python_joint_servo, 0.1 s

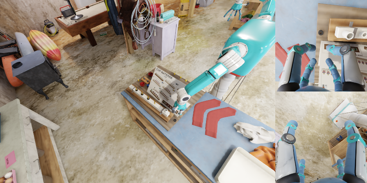R joints 71 98 -39 123 119 -105 -39, 309 -374 1256, 0 1 -100, 1 100 1, 126, tips 0 -73 123, 72 0 123, 0 72 123, -72 0 123. L joints 49 126 -114 87 -39 44 -9, 74 750 1007, 1 -1 -100, 64 77 0, 38, tips 0 25 123, 25 0 123, 0 -26 123, -25 0 123. Torso joints 559. Base. Camera -130 1198 1849, 54 -32 -78, -64 -75 -14
right.servo_j([1.239, 1.703, -0.674, 2.152, 2.076, -1.836, -0.678])
right.gripper.move(0.126)
right.move_thumb(0.000, -0.073, 0.123)
right.move_index(0.072, 0.000, 0.123)
right.move_middle(0.000, 0.072, 0.123)
right.move_ring(-0.072, 0.000, 0.123)
left.servo_j([0.848, 2.197, -1.985, 1.511, -0.683, 0.763, -0.153])
left.gripper.move(0.038)
left.move_thumb(0.000, 0.025, 0.123)
left.move_index(0.025, 0.000, 0.123)
left.move_middle(0.000, -0.026, 0.123)
left.move_ring(-0.025, 0.000, 0.123)
torso.move(0.559)
base.move(0.000, 0.000, 0.000)

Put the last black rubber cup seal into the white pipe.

left.servo_j([0.872, 2.094, -2.110, 1.452, -0.566, 0.677, -0.264])
left.move_middle(0.000, -0.025, 0.123)
left.move_ring(-0.026, 0.000, 0.123)
